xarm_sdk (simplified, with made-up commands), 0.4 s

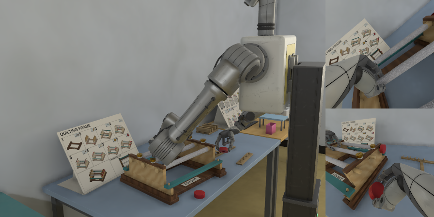R 332 -365 106, -6 60 -79, 99 -7 -14, 42, tips 14 21 134, 26 79 135, 7 79 136, -11 47 60. L 547 -6 147, 0 0 -100, -96 27 0, 17, tips 16 -35 134, 25 -68 135, 8 -69 135, -11 -47 60. Base. Camera -211 1291 739, 48 -85 -22, -87 -49 -3
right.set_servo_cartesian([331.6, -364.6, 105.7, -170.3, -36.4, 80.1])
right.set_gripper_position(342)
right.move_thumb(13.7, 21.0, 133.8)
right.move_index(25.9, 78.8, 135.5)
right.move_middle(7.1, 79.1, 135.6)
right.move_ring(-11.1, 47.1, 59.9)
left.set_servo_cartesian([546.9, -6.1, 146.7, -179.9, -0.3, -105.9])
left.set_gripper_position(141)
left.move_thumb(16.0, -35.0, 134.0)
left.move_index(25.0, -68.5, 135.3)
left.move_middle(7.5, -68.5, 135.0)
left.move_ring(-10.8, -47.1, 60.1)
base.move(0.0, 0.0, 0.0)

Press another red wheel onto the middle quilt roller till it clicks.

right.set_servo_cartesian([363.6, -378.0, 118.4, -158.4, -49.0, 63.3])
right.set_gripper_position(217)
right.move_thumb(16.7, 62.4, 119.3)
right.move_index(23.2, 57.9, 129.9)
right.move_middle(6.3, 57.6, 128.0)
right.move_ring(-11.1, 46.5, 60.3)
left.set_servo_cartesian([546.9, -5.9, 146.9, -180.0, -0.3, -105.9])
left.set_gripper_position(23)
left.move_thumb(20.7, -73.5, 115.0)
left.move_index(22.2, -47.4, 127.2)
left.move_middle(5.9, -48.6, 125.8)
left.move_ring(-10.8, -46.4, 60.4)
